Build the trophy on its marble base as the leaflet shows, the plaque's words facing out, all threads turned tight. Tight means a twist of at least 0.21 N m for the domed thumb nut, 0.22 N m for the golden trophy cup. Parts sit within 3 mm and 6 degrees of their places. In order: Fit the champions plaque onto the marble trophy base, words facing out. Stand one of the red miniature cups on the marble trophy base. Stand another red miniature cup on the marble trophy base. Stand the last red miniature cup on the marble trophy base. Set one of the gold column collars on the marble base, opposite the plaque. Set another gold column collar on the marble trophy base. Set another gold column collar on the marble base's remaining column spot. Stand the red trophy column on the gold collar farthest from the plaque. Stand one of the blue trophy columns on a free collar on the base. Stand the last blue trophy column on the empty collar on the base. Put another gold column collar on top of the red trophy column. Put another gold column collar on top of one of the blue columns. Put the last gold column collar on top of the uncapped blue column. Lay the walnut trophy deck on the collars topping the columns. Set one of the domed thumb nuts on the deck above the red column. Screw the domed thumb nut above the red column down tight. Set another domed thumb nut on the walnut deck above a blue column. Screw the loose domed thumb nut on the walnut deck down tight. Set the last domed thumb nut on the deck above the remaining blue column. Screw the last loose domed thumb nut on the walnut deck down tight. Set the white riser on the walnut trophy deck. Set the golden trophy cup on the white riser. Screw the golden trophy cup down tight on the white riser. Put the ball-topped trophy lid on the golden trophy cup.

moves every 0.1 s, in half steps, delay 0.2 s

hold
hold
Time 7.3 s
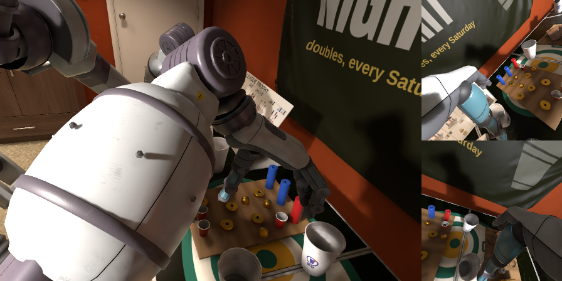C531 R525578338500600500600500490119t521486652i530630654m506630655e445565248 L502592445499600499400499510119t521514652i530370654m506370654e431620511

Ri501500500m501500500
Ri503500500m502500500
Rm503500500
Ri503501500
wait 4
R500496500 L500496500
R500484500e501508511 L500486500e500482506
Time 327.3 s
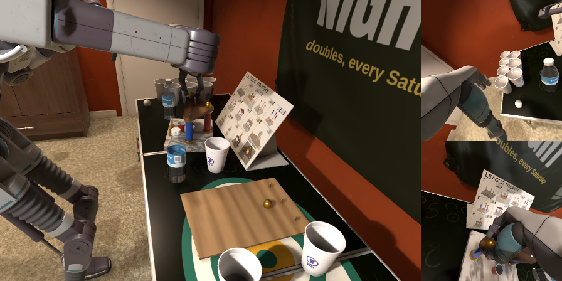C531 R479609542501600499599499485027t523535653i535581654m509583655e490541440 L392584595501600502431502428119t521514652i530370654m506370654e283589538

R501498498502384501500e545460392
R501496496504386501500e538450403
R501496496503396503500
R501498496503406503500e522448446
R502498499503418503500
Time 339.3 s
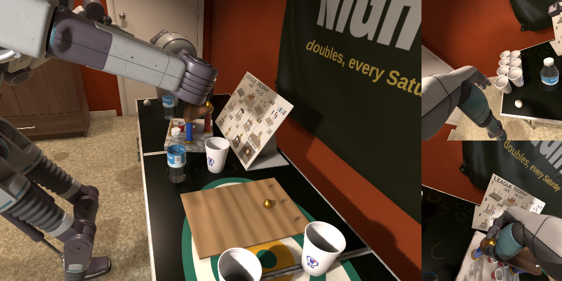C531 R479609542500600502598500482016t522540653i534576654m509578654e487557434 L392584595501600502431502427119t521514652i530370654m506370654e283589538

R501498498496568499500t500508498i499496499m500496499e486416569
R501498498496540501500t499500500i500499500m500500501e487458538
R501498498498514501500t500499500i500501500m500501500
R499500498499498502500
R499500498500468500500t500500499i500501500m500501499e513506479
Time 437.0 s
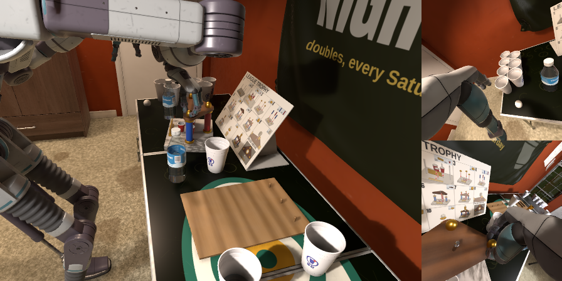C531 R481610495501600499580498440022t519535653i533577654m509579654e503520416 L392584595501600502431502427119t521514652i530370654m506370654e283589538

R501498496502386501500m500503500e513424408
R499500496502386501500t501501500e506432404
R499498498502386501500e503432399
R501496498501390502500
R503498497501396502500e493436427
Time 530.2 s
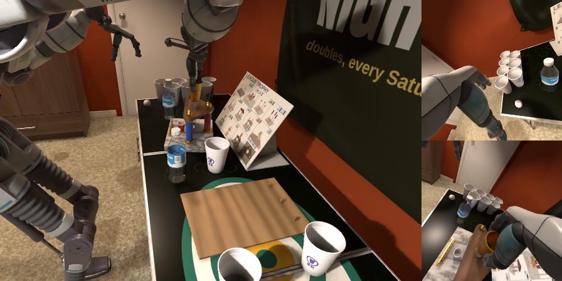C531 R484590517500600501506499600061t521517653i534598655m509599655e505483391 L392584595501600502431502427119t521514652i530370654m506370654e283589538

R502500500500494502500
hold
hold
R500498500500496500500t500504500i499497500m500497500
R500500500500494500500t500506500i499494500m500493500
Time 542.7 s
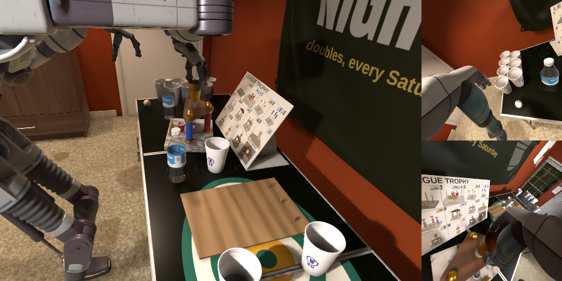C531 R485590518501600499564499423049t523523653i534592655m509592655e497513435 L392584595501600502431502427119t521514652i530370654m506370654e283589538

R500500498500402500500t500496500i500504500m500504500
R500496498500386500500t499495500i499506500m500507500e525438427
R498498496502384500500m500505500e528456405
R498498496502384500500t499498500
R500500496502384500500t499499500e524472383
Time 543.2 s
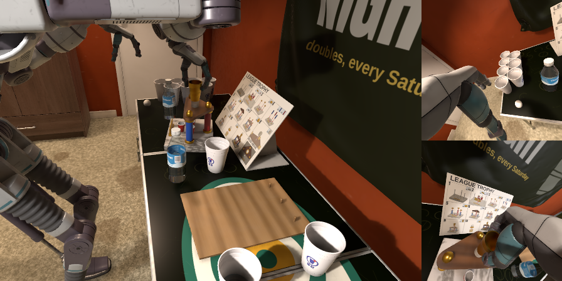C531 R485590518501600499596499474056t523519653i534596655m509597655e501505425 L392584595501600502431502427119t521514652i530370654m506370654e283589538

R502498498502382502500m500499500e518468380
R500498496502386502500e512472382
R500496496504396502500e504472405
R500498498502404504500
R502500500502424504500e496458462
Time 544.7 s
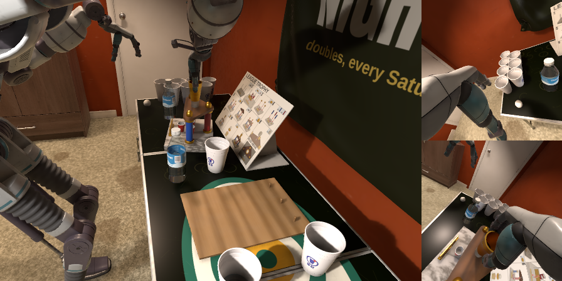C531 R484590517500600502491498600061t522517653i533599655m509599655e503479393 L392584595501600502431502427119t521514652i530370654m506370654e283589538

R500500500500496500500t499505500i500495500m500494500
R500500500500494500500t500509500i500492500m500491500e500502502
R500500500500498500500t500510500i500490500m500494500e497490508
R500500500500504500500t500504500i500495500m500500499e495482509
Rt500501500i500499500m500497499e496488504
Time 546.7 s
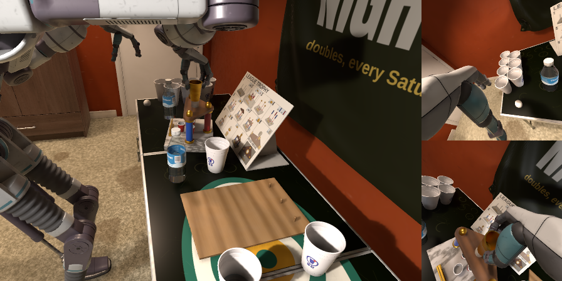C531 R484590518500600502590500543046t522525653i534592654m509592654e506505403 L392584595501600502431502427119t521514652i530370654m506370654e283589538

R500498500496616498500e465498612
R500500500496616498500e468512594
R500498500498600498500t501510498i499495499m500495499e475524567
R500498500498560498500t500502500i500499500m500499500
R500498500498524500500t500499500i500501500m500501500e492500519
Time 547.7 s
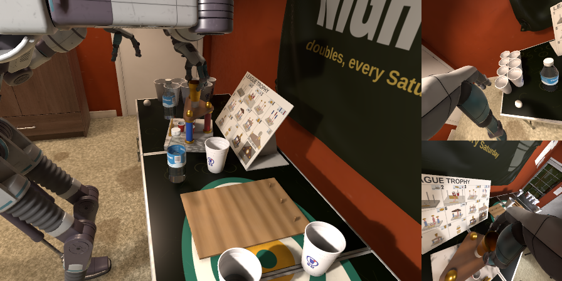C531 R485590518501600499568499427050t522522653i534593654m509593654e498513434 L392584595501600502431502427119t521514652i530370654m506370654e283589538

R497498494500384500500t500495500i500505500e530458402
R498498496502384500500m500502500
R500500498502384500500e524470381
R502500496502384502500e518466380
R502496496502386502500e510468386
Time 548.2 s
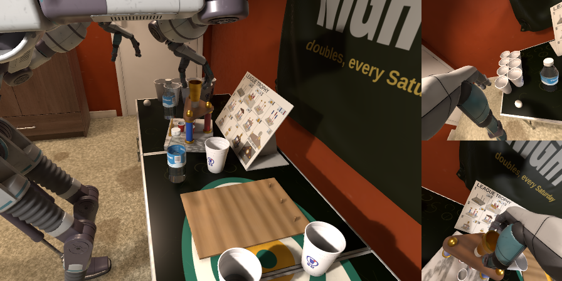C531 R484590518501600499599499515062t521517653i534599654m509600654e504502415 L392584595501600502431502428119t521514652i530370654m506370654e283589538

R500498496502396502500e506472403
R500496498504404504500e499464432
R502500500502424504500
R504498502504444504500e494460483
R500498502502456502500
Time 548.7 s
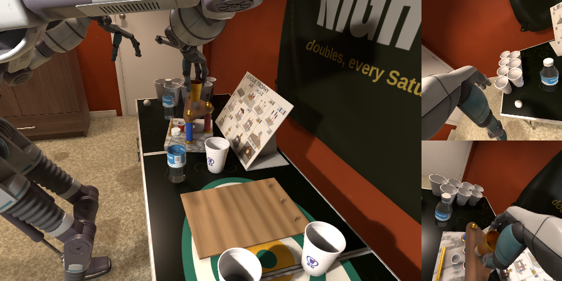C531 R484590517501600500543500590061t521517653i534599654m509599654e506493392 L392584594501600502431502427119t521514652i530370654m506370654e283589538

R502498500500460502500
R502498500500462502500
R502498500502464502500e488460523
R502500502502478502500
hold
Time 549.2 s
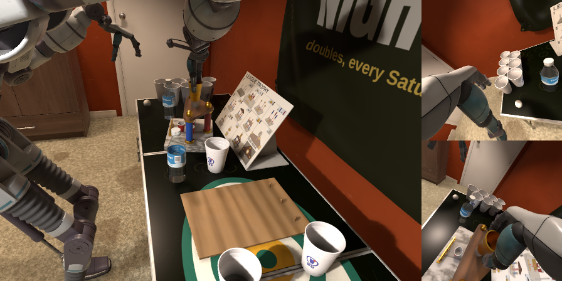C531 R484590517500600501501499600061t522517653i534599654m509599654e504481392 L392584595501600502431502427119t521514652i530370654m506370654e283589538

hold
hold
hold
hold
R500500500500496500500t500504500i500497500m500497500
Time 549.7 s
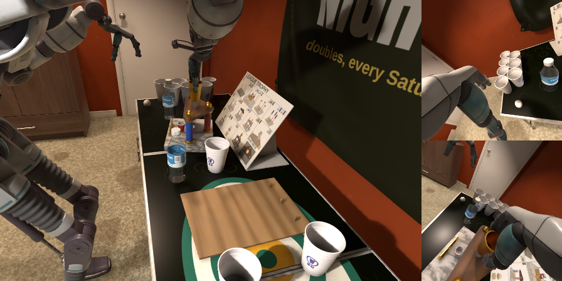C531 R485590517500600502491498600061t521517653i534599654m509599654e503478394 L392584595501600502431502427119t521514652i530370654m506370654e283589538

R500500500500492500500t500508500i500493500m500493500
R502500500500498500500t500511500i500490500m500490500e498492502
R500500498500504500500t500502500i499500500m500499500
Rt500505499i499499500m500498499
R500500498498506500500t501511498i499495499m500495498
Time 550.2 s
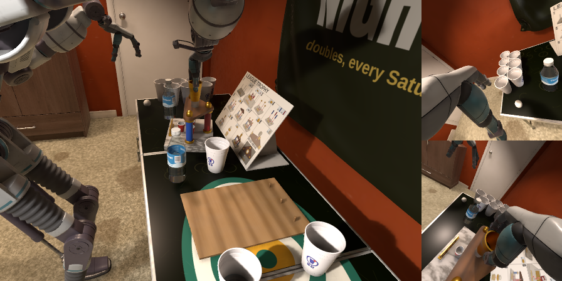C531 R485590517500600502489498599049t522524653i534593655m509594655e503479394 L392584594501600502431502427119t521514652i530370654m506370654e283589538

R500500498498516500500t501516497i499492499m500492498e500502500
R498500500500528500500t501514498e508528483
R498500500500536500500t501516498i499490499m499490498e515560472
R500500500500538500500t502516497e517574468
R500500500500538500500m500490498
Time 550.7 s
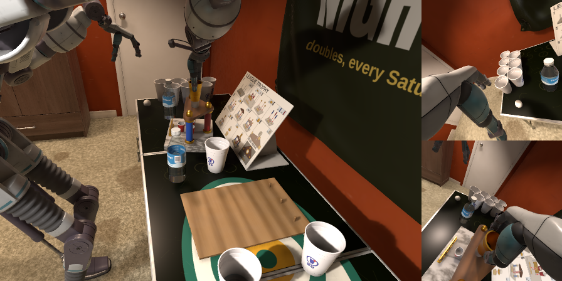C531 R484590517500600501504499600047t521526653i533593654m509594654e504479393 L392584595501600502431502427119t521514652i530370654m506370654e283589538

R500500500500540498500
R500500500500556498500
R500500500500576500500e505548528
R500500500500592500500e502538556
R500500502500604498500e497532587
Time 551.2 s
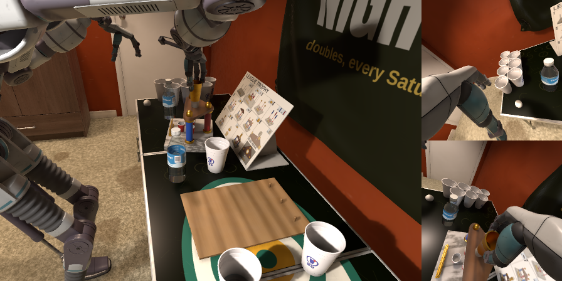C531 R484590518500600501546499589047t522526653i534592655m509593654e507495389 L392584595501600502431502427119t521514652i530370654m506370654e283589538

R500500502498612498500e489530610
R500500502498616498500e482532620
R500500502498618498500e475520625
R500500502496618498500t508517498m499492498e470528620
R501498506496616498500t512517497m499494498e469528606
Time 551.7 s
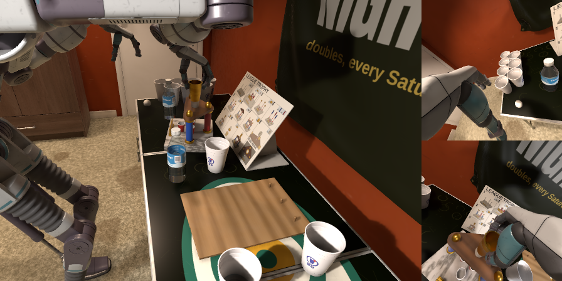C531 R485590518500600502599499513045t516525652i534592655m509592654e505504410 L392584595501600502431502427119t521514652i530370654m506370654e283589538

R501498508496616500500e467540592
R503498508496602500500t505510499i499496499m500497499e471532573
R503498506498564500500t499502500i500499500m500499500e482514544
R502498502498526500500t496500500i500501500
R500498500498504500500m500499500
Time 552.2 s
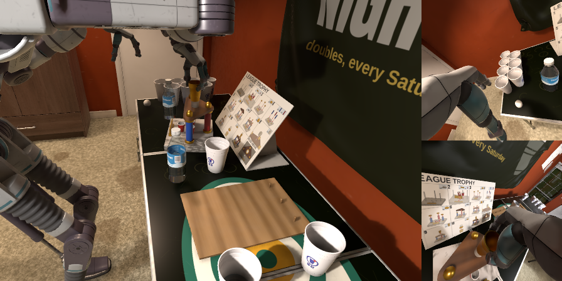C531 R484590518501600500568499427045t514525652i534591655m509591654e498513433 L392584595501600502431502427119t521514652i530370654m506370654e283589538

R500500500500478500500t501500500i500501500
R498500502500436500500i500502500m500500499
R498500500500402500500t500497499i500504500m501503499
R498500498500386500500t504492500i500507500m501507500
R500498496500384502500t507493500i499505500m501508500
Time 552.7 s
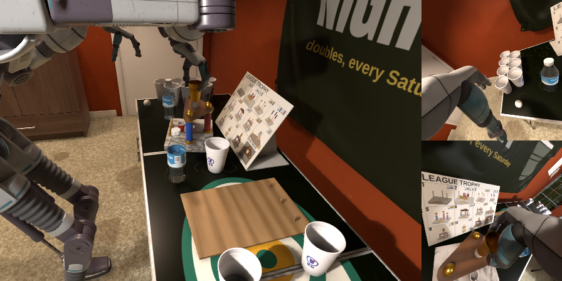C531 R485590518502600499584498446049t512523652i534594655m509593654e499510432 L392584595501600502431502427119t521514652i530370654m506370654e283589538

R500498496500384502500t508496501m500505501
R500500496502384502500m500501500e524472381
R500500496502384502500t503501501e518472380
R500500496502388502500e512474384
R500498498504396504500e504472407
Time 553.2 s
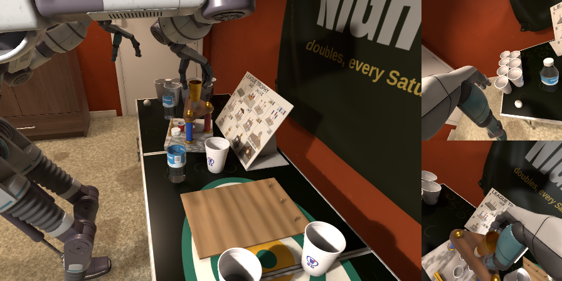C531 R484590518502600499589499545062t520517653i533599655m509600654e505500409 L392584595501600502431502427119t521514652i530370654m506370654e283589538

R500500498502404504500t501500500
R502498500502424504500e496456460
R504498500502446504500
R502498500502458504500
R502500500502460504500
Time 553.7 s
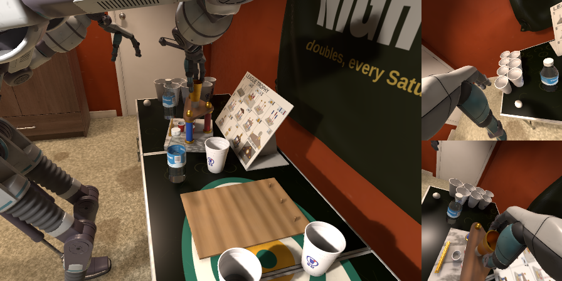C531 R484590517502600500526499596061t521517653i533599655m510599654e506490391 L392584594501600502431502427119t521514652i530370654m506370654e283589538

R502500500500462502500e487446526
R502500502500464502500
R502498504500478502500
hold
R502498500500500500500
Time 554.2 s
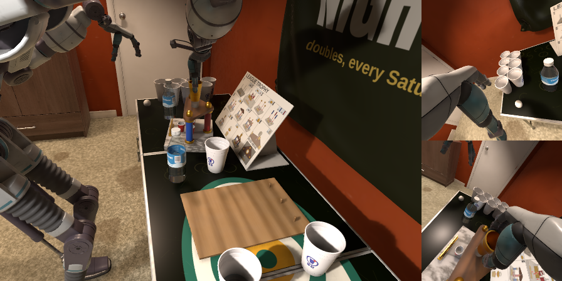C531 R485590517500600501492499600061t521517653i533599655m510599654e503478394 L392584595501600502431502427119t521514652i530370654m506370654e283589538

hold
hold
hold
hold
R500500502500496500500t500503500i500496500m500497500e500498500
R498498502500492500500t500507500i500493500m500493500e500500502
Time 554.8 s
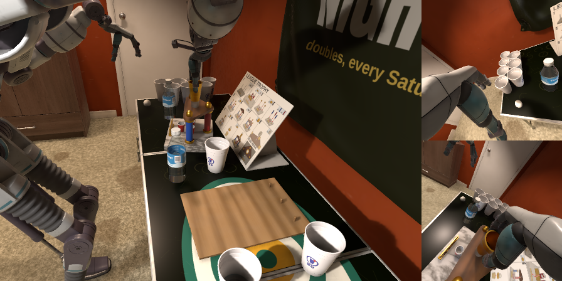C531 R485590517500600501491499600061t521517653i533599655m510599654e503478394 L392584595501600502431502427119t521514652i530370654m506370654e283589538

R498498502500498500500t500510500i500490500m500490500
R500500500500504500500t500505500i500495500m500495501
R500498500500504500500t500499500i500499500m499500500
R500500500500506500500t501506499i500497499m499498499
R500500498500516500500t501513498i499494499m499495498e500502498
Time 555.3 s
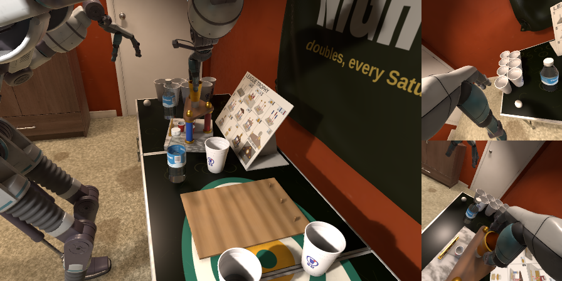C531 R485590518500600501490499599049t521523654i534592655m510593655e503477395 L392584595501600502431502427119t521514652i530370654m506370654e283589538

R498500498500528500500t502518497i499492499m500492498e508530481
R500500500500536500500i499492499e517560466
R502500500500538500500t503517497i499490499m500489498e517574468
R502500500500544500500t505517497
R500500500500558500500i498491498
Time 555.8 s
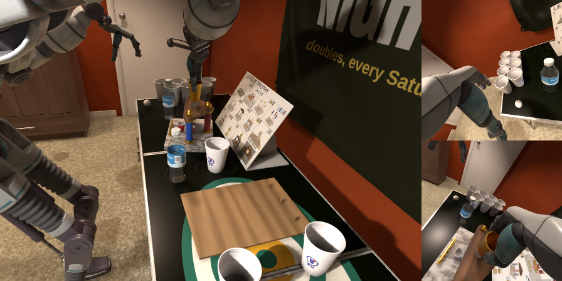C531 R484590518500600501507499600047t519525653i534591655m509593654e504482392 L392584595501600502431502427119t521514652i530370654m506370654e283589538

R500498502500574498500t508517497e506552519
R500498502500586498500
R496498502500584498500t508513499i498493499m499493498e500530560
R494498503500560498500t503505500i500497500m500499500
R498496500500530498500t499500500i501500500m500501500
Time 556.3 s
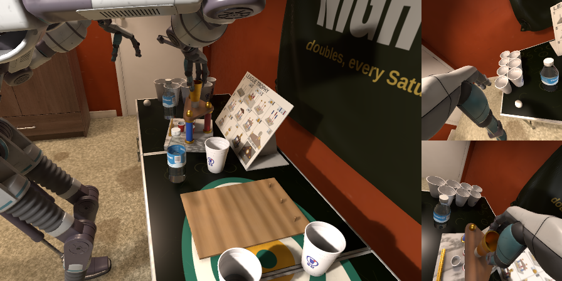C531 R485590518500600501559499581045t515525653i534591655m509591655e507498392 L392584595501600502431502427119t521514652i530370654m506370654e283589538

R496498500500506498500i501501500m501502500
R496498500498490498500t501500500i500501500m500502500
R498500500498460500500t501500500i500501500m500502500e499482474
R500500500498432500500t501498500i500503500m500504500
R502500498500418500500t503494500i499507500m500507500e499462448
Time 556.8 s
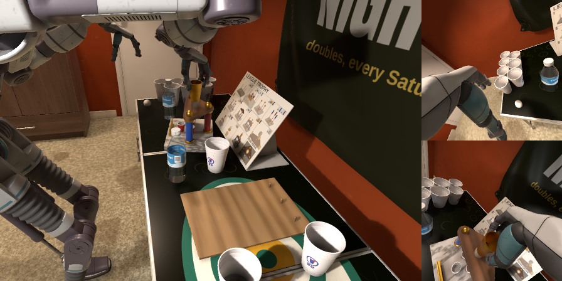C531 R485590518501600501576498564049t514523653i535592655m509594655e507500398 L392584594501600502431502427119t521514652i530370654m506370654e283589538

R502502496500418502500t505493500m500505500
R502498500502446502500t505495500i499504500m500501500
R502496502502478502500t504499500
R500500500
hold
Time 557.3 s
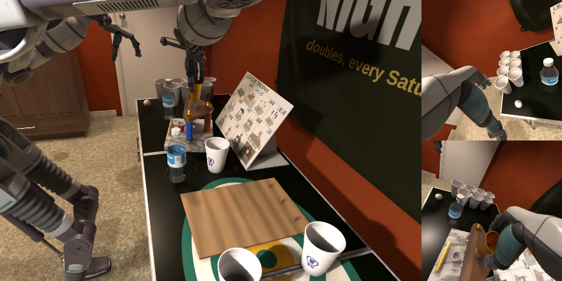C531 R485590518501600501526499597062t519516653i534599655m509600655e506492389 L392584594501600502431502427119t521514652i530370654m506370654e283589538

hold
hold
R500500498
Rt500502500i499498499m500497499
R500500498t500506500i499494499m500494499
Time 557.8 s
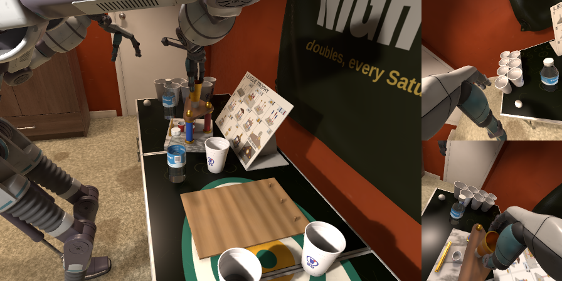C531 R485590518500600501524499597061t521517653i534599655m509599655e506491389 L392584595501600502431502427119t521514652i530370654m506370654e283589538

Rt500509501i500491500m500491500
Rt500511500i500490500m500490500
Rt501500500i500501500m499500500
Rt501504499i499499500m500498499
Rt501512498i499496499m500495498
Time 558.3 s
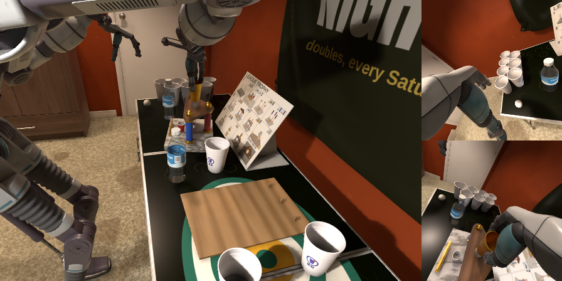C531 R485590518500600502524498597048t521524654i534593655m509593655e506491388 L392584595501600502431502427119t521514652i530370654m506370654e283589538

Rt501516497i499493499m500492498
hold
Rt501517497i499489498m499488497
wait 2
R498500498500532500500e503520506
R498500500500566500500
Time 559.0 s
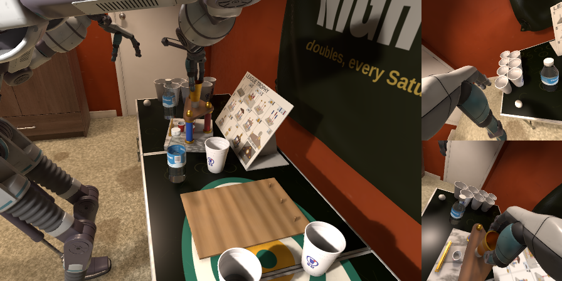C531 R484590518500600501524499597046t521526653i534592654m509593654e506492388 L392584595501600502431502427119t521514652i530370654m506370654e283589538

R500500500500586500500e504546540
R502500500500598498500t508517497i498491499e499534570
R500500500500606498500e494528593
R500498500498610498500t510517497
R496498504498590498500t513517497i498490498m500491498e486526598
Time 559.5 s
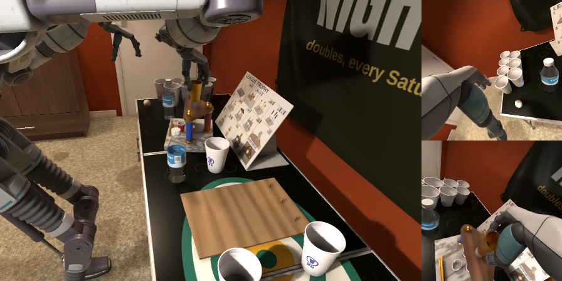C531 R485590518500600501577499563045t514526652i535592654m509592654e507500396 L392584595501600502431502427119t521514652i530370654m506370654e283589538

R493496507498550496500t510516497m500494498
hold
hold
R498496502
Rt505509499i499495499m500495499
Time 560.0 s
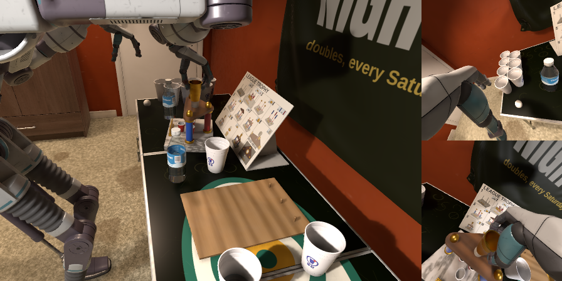C531 R485590517501600500598499519043t512527652i535592655m509591654e505505412 L392584595501600502431502428119t521514652i530370654m506370654e283589538

Rt500501500i500499500m500499500
Rt500499500i500501500m500501500
hold
Rt501499500i500501500m500501500
Rt501499500i500501500
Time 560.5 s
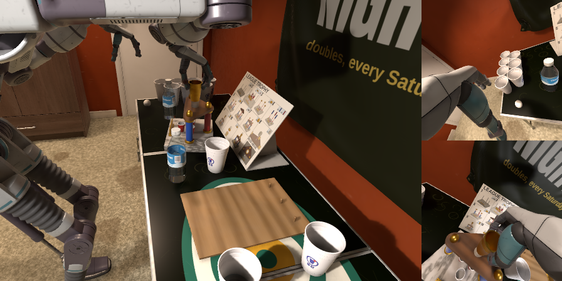C531 R485590518502600500598498519047t511525652i535593655m509592654e505505412 L392584595501600502431502427119t521514652i530370654m506370654e283589538

Rt501496500i500504500m500504500
Rt506490501i499508500m500508500
Rt508491501i499506500m500509500
Rt507495501i499502500m500504500
Rt504499501
Rt502500500m500498500
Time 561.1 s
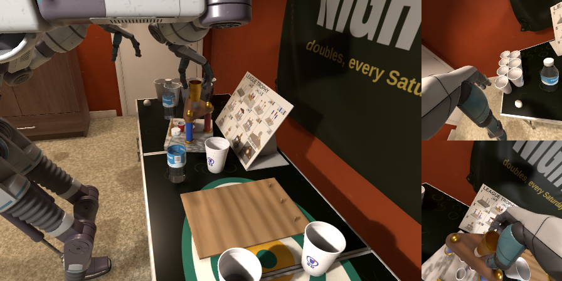C531 R484590518502600500598498518062t516517653i534600655m509600655e505504413 L392584595501600502431502427119t521514652i530370654m506370654e283589538

R500500500500488500500
R498500500500458500500t501500500
R500500498500436500500e511480432
R502500496502426502500
R502498498502438502500e507482433
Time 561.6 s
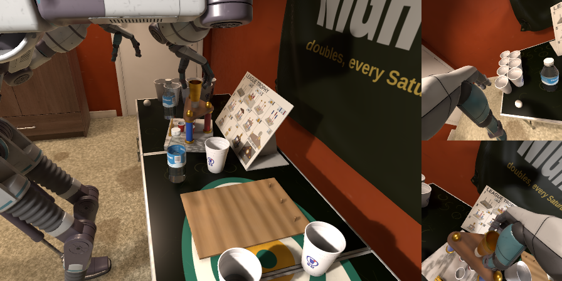C531 R484590518502600500595498530063t520516653i534600655m509600655e505504409 L392584595501600502431502427119t521514652i530370654m506370654e283589538

R502498498502466500500
hold
hold
hold
R500500502
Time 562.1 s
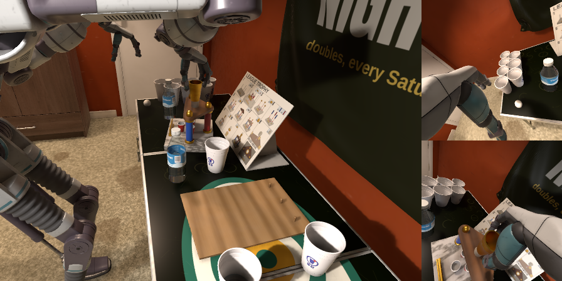C531 R484590517502600501575498566063t521516653i534600655m509600655e507500398 L392584594501600502431502427119t521514652i530370654m506370654e283589538

Rt501502500i500498500m500498500
R500498502t501505500i500495500m500495500
Rt501508500i500491500m500491500
Rt500511500i500489500m500490500
Rt500511500i500494500m500495500
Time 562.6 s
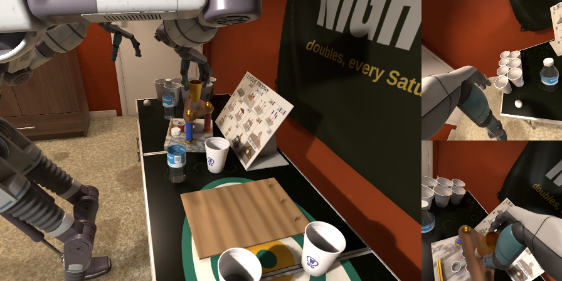C531 R484590518502600501575498566060t521517653i534598655m509598655e507500398 L392584595501600502431502427119t521514652i530370654m506370654e283589538

R498502500t500501499i500498499m500498499
Rt500507499i499496499m500495498
Rt501514497i499492498m500491497
Rt501517497i499490498m500490497
Rt501518496i499489498m500489497
Rt501518497
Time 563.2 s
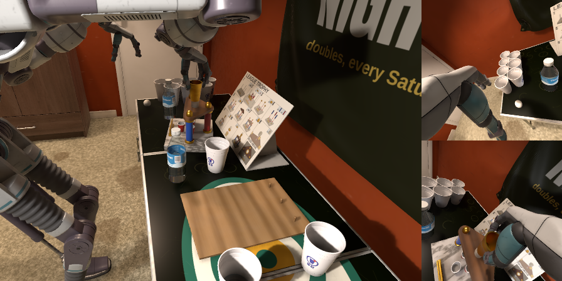C531 R484590518502600501575498566047t522524653i534591654m509592654e507500398 L392584595501600502431502427119t521514652i530370654m506370654e283589538

Rm500489498
hold
R498498500500506502500
R498500500500534502500e497506532
R498500500500560500500
R498500500498548498500
R500498500498522498500t509517497
hold
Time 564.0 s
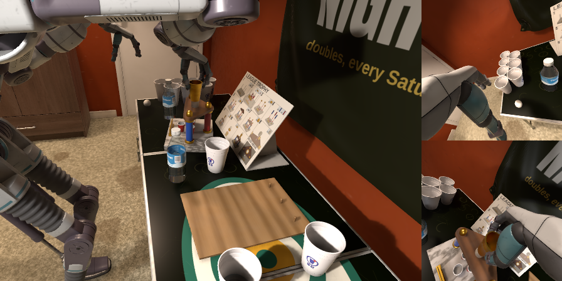C531 R484590518501600502588499548045t516525653i535590654m509593655e506502403 L392584594501600502431502427119t521514652i530370654m506370654e283589538

R500498496500504500500t513517497m499488496
Rt510513498i498494499m499491497
R500498498t502504500i499498500m500497500
Rt498500500i499500500m500500501
Rt498499500i500501500m500501500
